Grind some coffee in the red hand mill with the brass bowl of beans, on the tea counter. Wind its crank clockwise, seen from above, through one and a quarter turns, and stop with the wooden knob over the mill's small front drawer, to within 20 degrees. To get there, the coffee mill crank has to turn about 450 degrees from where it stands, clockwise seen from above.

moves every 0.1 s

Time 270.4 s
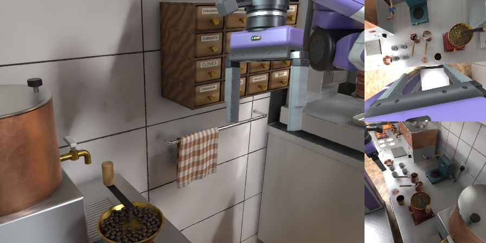C521 R534552377499597475433518572110e612521379

R501499501500500500496
R497500503500501501500e500495501
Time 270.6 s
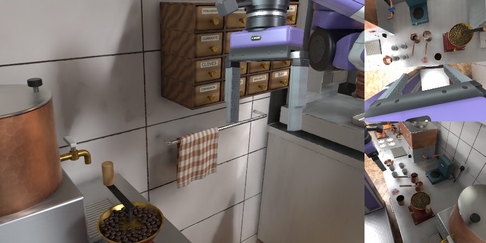C521 R534553378498597475433517572109e612521379

R491502507500501502484e500488502
R480505515499502503500e492486502
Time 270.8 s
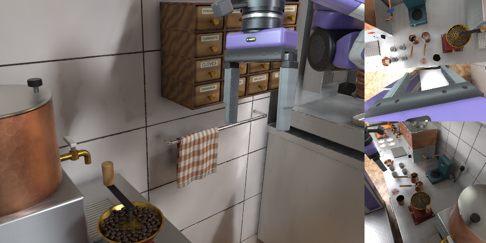C521 R531553379497597475434516573094e612518379

R466508524499505506488e483487502
R459511529499506507500e477493501
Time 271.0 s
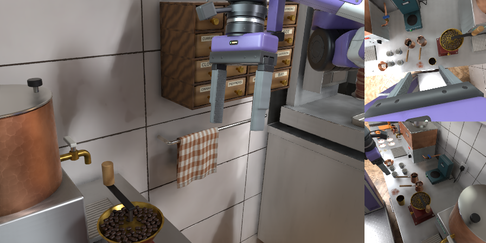C521 R522556385491596474436514576082e608515380

R458512529499506507488e472501500
R456512529499506508500e470507500
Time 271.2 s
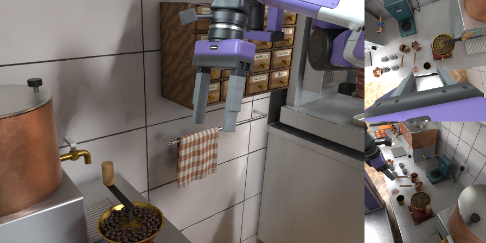C521 R512559391485595474439512578070e601515380

R456513529500506508489e468511501
R457514528500506507500e468512502
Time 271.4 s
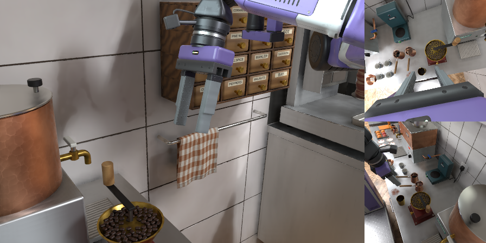C521 R503562397479595475442509581059e594517380

R457514527499506508493e467512504
R457515527499506508500e470513504
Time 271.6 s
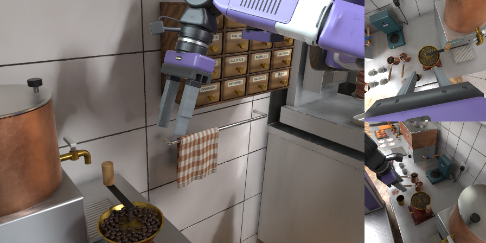C521 R493566403473593475445506583052e587519381

R457517526499506508500
R458519523499506508500
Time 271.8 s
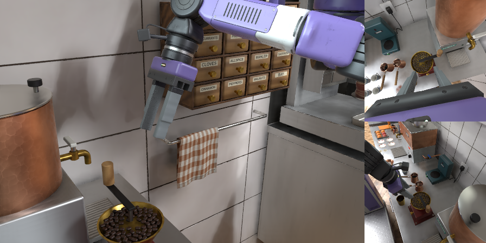C521 R483570409467591476449504586052e579522382

R458521521499506508500
R461523517499506507500
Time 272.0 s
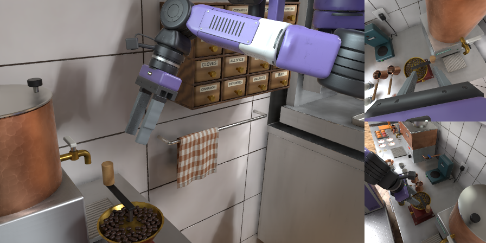C521 R473575413461589477452502588052e573527384

R467524512499505506500
R477520506499504505500e491516503
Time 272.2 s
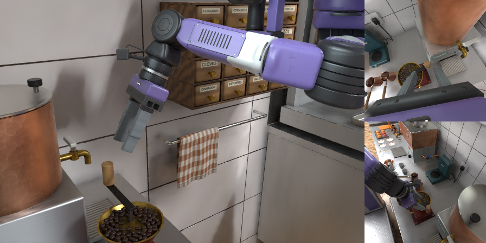C521 R467581415457588478455501590052e568531385

R487513501499503504500e498511500
R495507499e501506499
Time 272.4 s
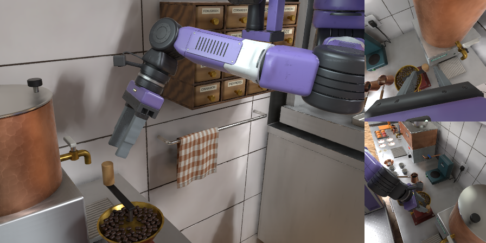C521 R464583415455587478457501590052e567534386

R499502500
R500499500500500501500
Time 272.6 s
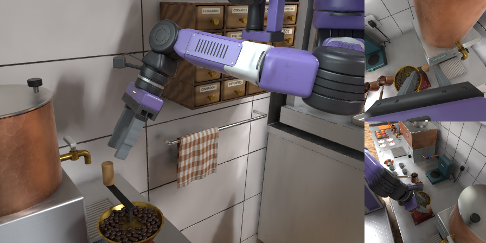C521 R464584415455586478457500590052e567534386

hold
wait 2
R502498501
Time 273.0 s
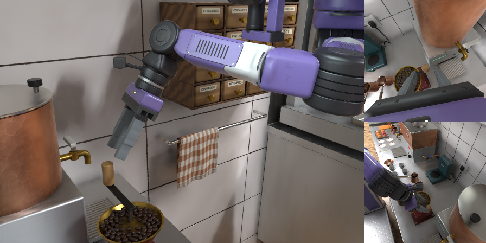C521 R464584415454586478457500590052e568534385

R502497501
R502497500
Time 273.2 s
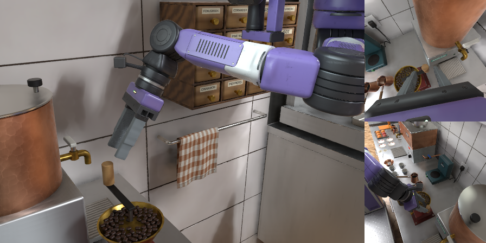C521 R464584415454586478457500590052e568534385

hold
hold
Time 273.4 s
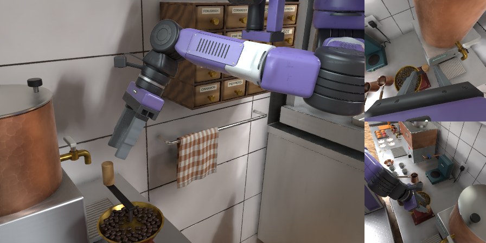C521 R464583415454586478457500590052e568534385

R501500501500500500497
R498504499
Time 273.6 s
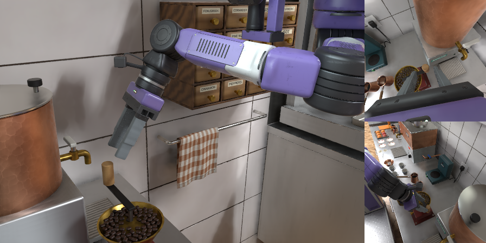C521 R464584415454586478457500590049e568534385

R495509498500500500497
R492516496
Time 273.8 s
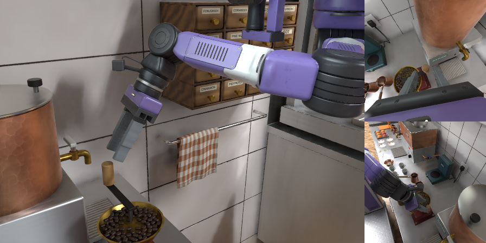C521 R463586414454586478457500590046e567536386

R489521495500500500497
R489521495
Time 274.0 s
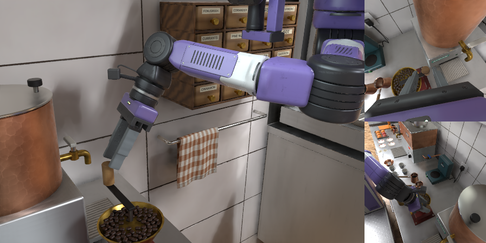C521 R460591413455586478457500590043e566539386

R491517495500500501497
R494511497
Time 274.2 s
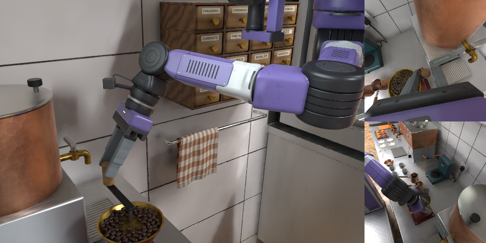C521 R458595412454586478457500590040e565541387

R497507499
hold
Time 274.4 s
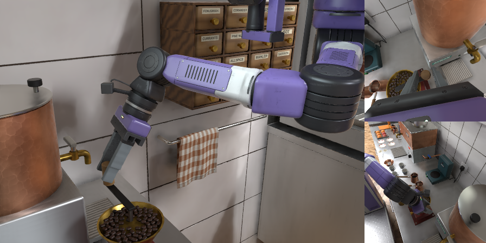C521 R457597411454586478457500590040e564542387

hold
R501498500500500500497
